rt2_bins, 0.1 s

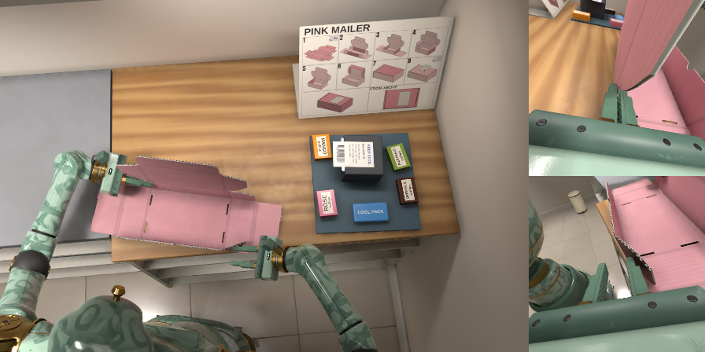R 353 -164 899, 0 90 -44, 100 -1 -1, 29. L 522 114 911, -1 -95 -31, -100 1 0, 2. Base. Camera 132 -261 2306, 31 4 -95, 14 -99 1

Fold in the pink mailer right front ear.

0 131 134 128 132 128 128 139 128 128 128 128 128 128 254 128 128 128
